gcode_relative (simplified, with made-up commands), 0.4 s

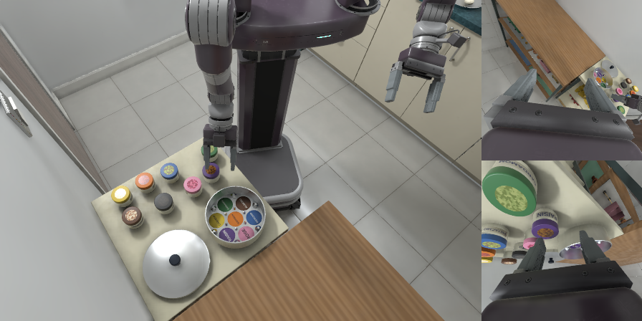R 367 -261 75, 52 -12 -84, 22 98 0, 67. L 405 216 317, 76 -37 -53, -32 -93 18, 94. Base. Camera 846 -286 889, -51 9 -86, 16 99 1

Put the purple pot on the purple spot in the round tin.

T1 G91 G1 X-0.3 Y-10.7 Z0.6
T2 G91 G1 X0.0 Y0.4 Z-0.1
